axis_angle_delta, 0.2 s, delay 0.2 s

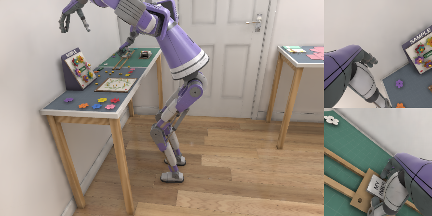R 477 -497 807, 0 0 -100, 100 7 0, 30, tips 16 15 107, 16 78 108, 7 44 74, -10 40 65. L 399 325 1180, 0 0 -100, -100 0 0, 96, tips 15 12 123, 21 -106 124, 4 -106 125, -13 -107 122. Base. Camera -210 1368 1346, 17 -86 -48, -98 -17 -5

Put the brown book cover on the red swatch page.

right position: -0.1 -0.1 -0.1; rotation: -0.84 -0.29 -0.46 0.1; gripper: 2.3; thumb: 0.0 0.4 -0.1; index: 0.0 -0.5 0.0; middle: 0.0 0.0 0.0; ring: 0.0 0.0 0.0
base: 0.0 0.0 0.0
